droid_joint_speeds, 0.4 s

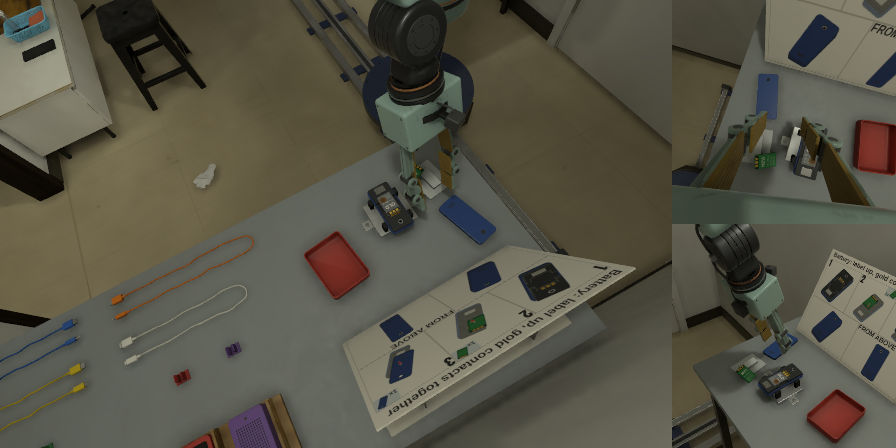R joints -5 47 109 52 17 -96, 833 156 868, 20 26 -95, 79 -61 0, 68. Torso joints 166. Base. Camera 1228 150 1569, -35 -22 -91, -28 95 -13

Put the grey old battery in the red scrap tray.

[0.23, -0.01, 0.03, 0.14, -0.04, -0.08, 0.61, 0.000, 0.000, 0.000, 0.000]
